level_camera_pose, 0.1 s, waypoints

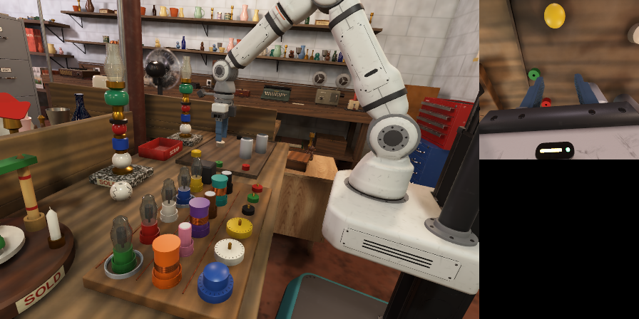R -46 237 875, 1 100 -1, 25 1 97, 50. Camera 340, 3 35 94, 100 -9 0
R489559469501600499525501597050

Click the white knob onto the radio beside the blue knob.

R487562488501600500525500597050
